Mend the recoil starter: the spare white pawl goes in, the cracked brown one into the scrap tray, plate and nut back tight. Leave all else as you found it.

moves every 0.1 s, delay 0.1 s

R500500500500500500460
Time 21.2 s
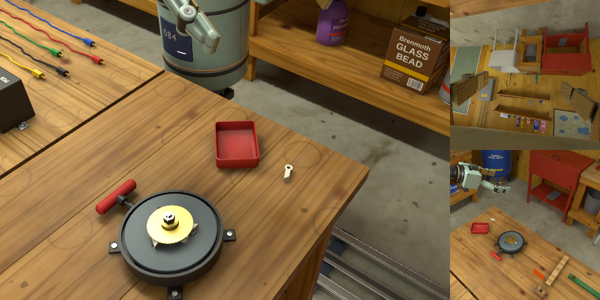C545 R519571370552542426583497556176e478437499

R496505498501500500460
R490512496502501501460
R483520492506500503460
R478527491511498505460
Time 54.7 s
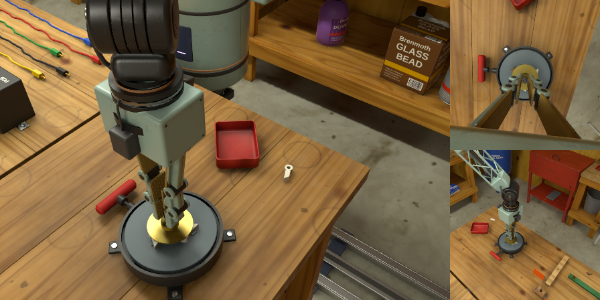C545 R479644353500600500583499445016e480478440

R500500501500480500500
hold
hold
hold
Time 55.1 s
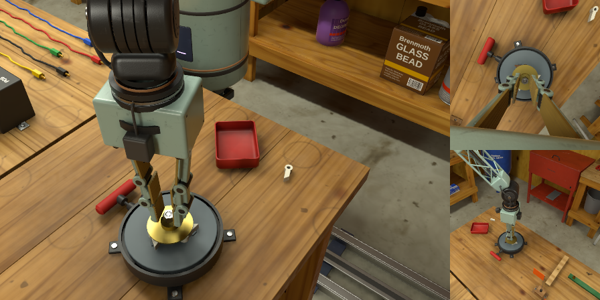C545 R479644353500600500597500475026e480478440

hold
R500500499500518500500
R500500500500535500500
R500500500500540500500
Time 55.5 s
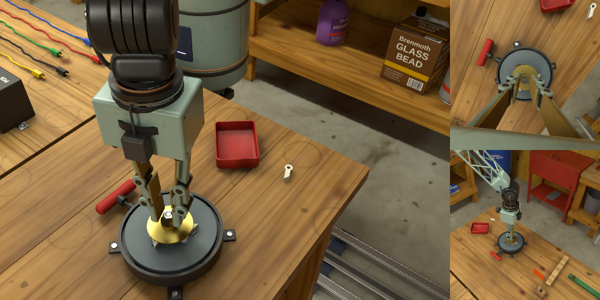C545 R479643353500600500594500465026e480478440

R500500500500540500500
R500500500500541500500
R500500500500541500500
R501500500500540500500
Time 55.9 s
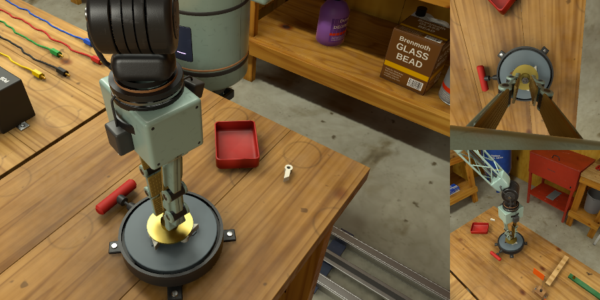C545 R479644353500600500556500417026e480478440

R501500500500540500500
R500500500500540500500
R499500500500541500500
R500500500500541500500
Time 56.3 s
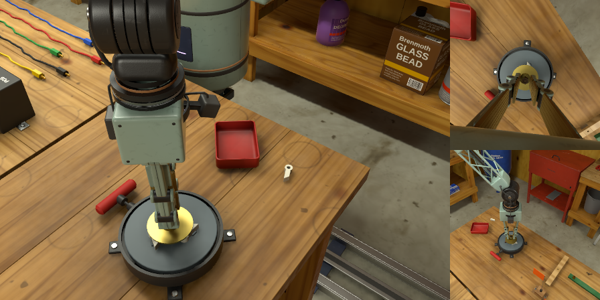C545 R479644353500600500490500401026e480478440

R500500500500540500500
R500500500500540500500
R500500500500540500500
R500500500500540500500
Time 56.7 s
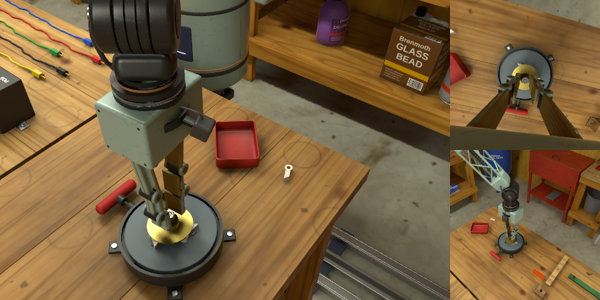C545 R479644353500600500434500425026e480478440

R500500500500541500500
R500500500500541499500
R500500500500540499500
R500500500500540500500
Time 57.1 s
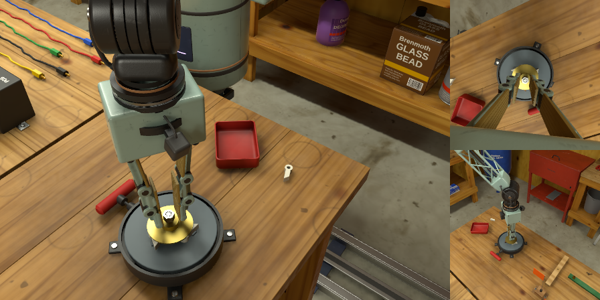C545 R479644353500600500403500477026e480478440

R500500500500541500500
R500500500500541500500
R500500500500540500500
R501500500500540500500
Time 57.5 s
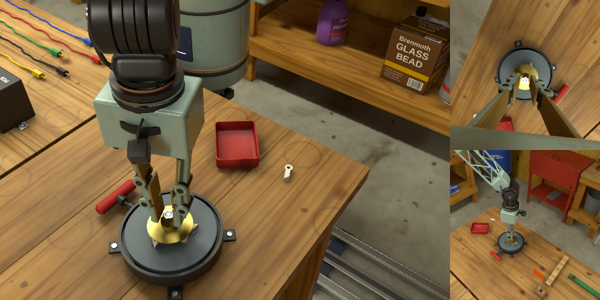C545 R479644353500600500405500531026e480478440

R500500500500540500500
R499500500500540500500
R500500500500540500500
R500500500500541500500
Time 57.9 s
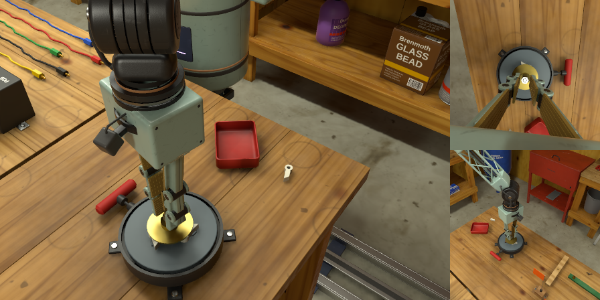C545 R479644353500600500440500580026e480478440

R500500500500541500500
R500500500500540500500
R500500500500540500500
R500500500500540500500
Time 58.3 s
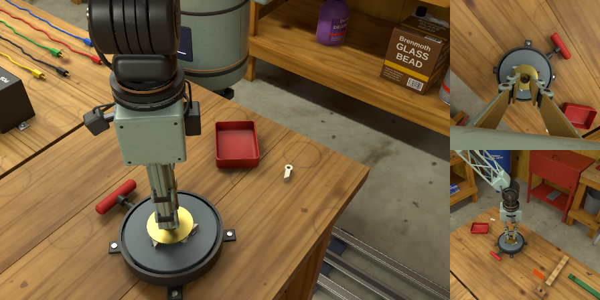C545 R479644353500600500506500600026e480478439

R500500500500540500500
R500500500500541500500
R500500500499536500500
R500500500499520500500
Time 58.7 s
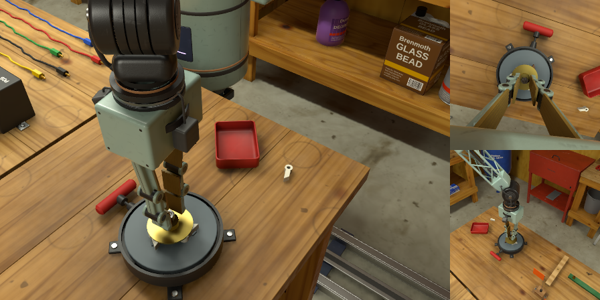C545 R479644353500600500562500578026e480478440

hold
hold
R500500500501499500474
hold
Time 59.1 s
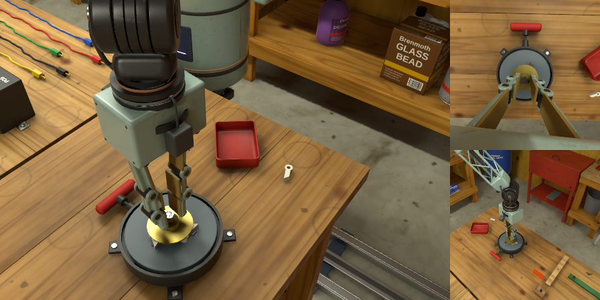C545 R479643353500600500570500571026e480478440

R500500499500500500500
R500500500
hold
hold
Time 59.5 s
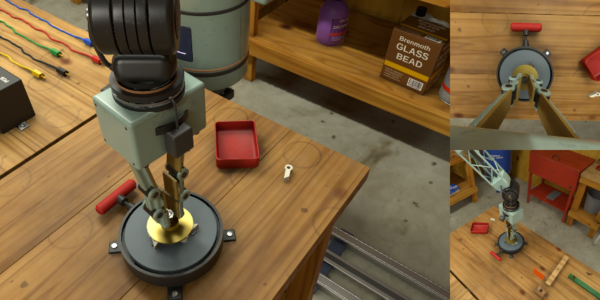C545 R479644353500600500570500571016e480478439

hold
hold
R500500500500483500500
R500500500500465500500
R500499500500459500500
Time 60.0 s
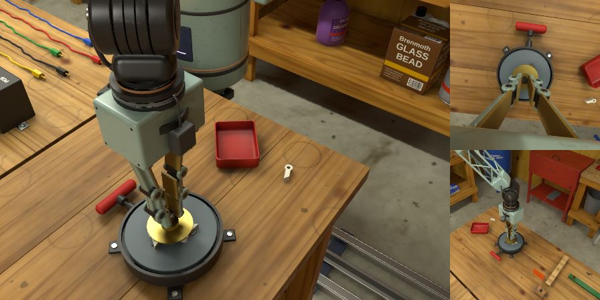C545 R479644353500600500557500582016e480478439

R500499500500459500500
R501499501500459500500
R501499501500460500500
R500499501500460500500
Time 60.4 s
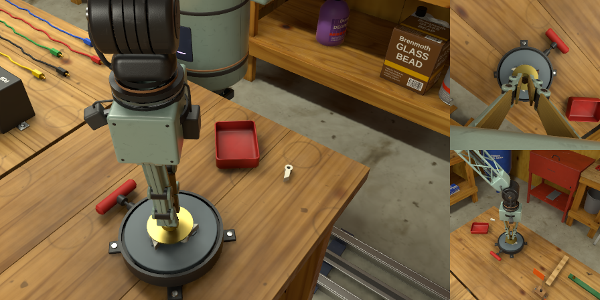C545 R479643353500600500498500600016e480478440

R500499501500459500500
R500499501500459500500
R501499501500459500500
R501499501501459500500
